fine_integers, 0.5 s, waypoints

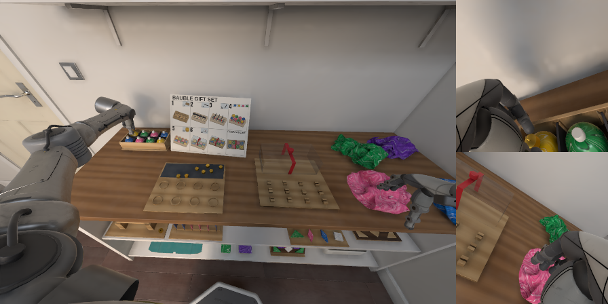R 478 -400 959, 0 0 -100, 100 0 0, 104, tips 9 -10 133, 25 112 135, 6 113 135, -11 113 131. L 727 745 861, 0 0 -100, -82 -57 0, 9, tips 17 -32 122, 18 -69 124, 7 -47 80, -11 -43 71. Base. Head 14 42. Camera 136 21 1373, 72 18 -67, 24 -97 0
47764,-39985,95873,-22210,-22216,50,10370,876,-1000,13306,2487,11226,13491,650,11269,13534,-1137,11310,13134,72670,74488,86058,-27776,14635,-25,944,1672,-3246,12190,1838,-6937,12374,695,-4684,7987,-1075,-4340,7091,0,0,0,2441,7325

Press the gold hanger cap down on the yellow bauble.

47761,-40074,95838,-22213,-22220,32,10370,876,-993,13309,2491,11221,13493,655,11266,13535,-1140,11305,13136,72679,74832,87183,-27771,14662,-85,90,1805,-3848,12197,1941,-6171,12391,652,-4686,8015,-1075,-4343,7156,1,-7,1,2444,7325
